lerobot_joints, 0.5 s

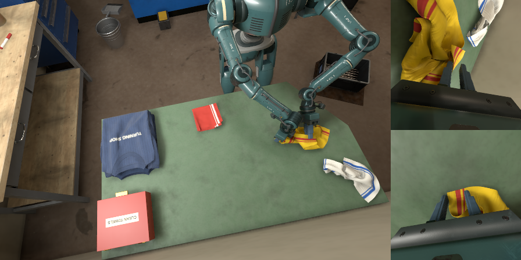R joints 72 -4 -92 37 79 -75 1, 566 -1 813, 0 0 -100, -67 74 0, 39. L joints 76 29 -109 91 15 -57 9, 604 122 865, 79 -1 -61, 61 0 79, 18. Torso joints 425. Base. Camera 870 -426 1843, -39 0 -92, 18 98 -8
{"right_j1.pos": 71.5, "right_j2.pos": -4.4, "right_j3.pos": -92.0, "right_j4.pos": 37.0, "right_j5.pos": 79.1, "right_j6.pos": -74.9, "right_j7.pos": 1.0, "right_grip.pos": 35, "left_j1.pos": 75.6, "left_j2.pos": 29.4, "left_j3.pos": -109.2, "left_j4.pos": 91.5, "left_j5.pos": 15.3, "left_j6.pos": -57.2, "left_j7.pos": 8.9, "left_grip.pos": 16, "t1.pos": 425.3, "forward.pos": 0.0, "left.pos": 0.0, "turn_left.pos": 0.0}

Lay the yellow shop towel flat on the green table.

{"right_j1.pos": 71.4, "right_j2.pos": -4.5, "right_j3.pos": -92.1, "right_j4.pos": 36.8, "right_j5.pos": 79.1, "right_j6.pos": -74.8, "right_j7.pos": 1.0, "right_grip.pos": 35, "left_j1.pos": 75.6, "left_j2.pos": 30.7, "left_j3.pos": -109.2, "left_j4.pos": 91.6, "left_j5.pos": 15.0, "left_j6.pos": -56.1, "left_j7.pos": 8.6, "left_grip.pos": 16, "t1.pos": 425.2, "forward.pos": 0.0, "left.pos": 0.2, "turn_left.pos": 0.0}
